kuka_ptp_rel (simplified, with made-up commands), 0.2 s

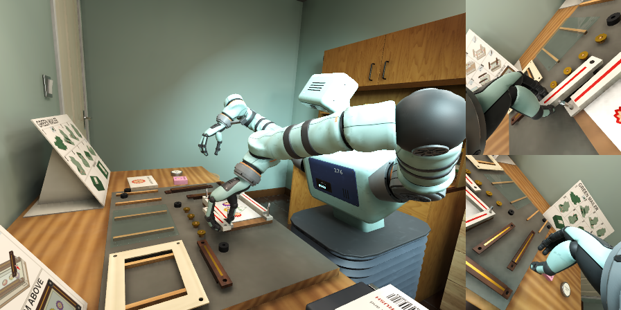R joints 149 106 -101 131 -117 90 -150, 487 -281 975, 0 0 -100, 100 0 0, 26, tips 13 20 104, 18 59 106, 3 59 105. L joints 134 56 -101 111 -129 80 -113, 586 67 874, 0 0 -100, -100 -1 0, 15, tips 12 -24 104, 18 -51 106, 4 -52 105. Torso joints 86. Base. Camera 783 514 1131, -43 -88 -19, -90 43 5

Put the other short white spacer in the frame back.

R: PTP_REL {A1 -0.04, A2 0.02, A3 -0.03, A4 -0.04, A5 0.01, A6 -0.07, A7 -0.02}
L: PTP_REL {A1 4.05, A2 -0.23, A3 0.64, A4 -1.02, A5 3.06, A6 4.78, A7 -0.71}
L: GRIP(0.2)
